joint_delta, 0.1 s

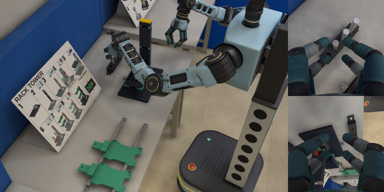R joints 44 36 -39 118 -107 101 66, 422 -88 155, 3 37 -93, -100 8 0, 22, tips 19 -19 131, 19 19 131, -19 20 131, -19 -20 131. L joints 52 17 -39 69 46 -67 81, 679 97 101, 50 -36 -79, -59 -81 0, 23, tips 18 19 131, 19 -19 131, -19 -19 131, -19 19 131. Torso joints 620. Base. Camera -171 1162 1117, 38 -61 -70, -85 -53 0

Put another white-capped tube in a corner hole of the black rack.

R500500500500500500500501t500500500i500500500m500501500r500500500 L493498501490500516493500t500500500i500501500m500500500r500499500 B500500500
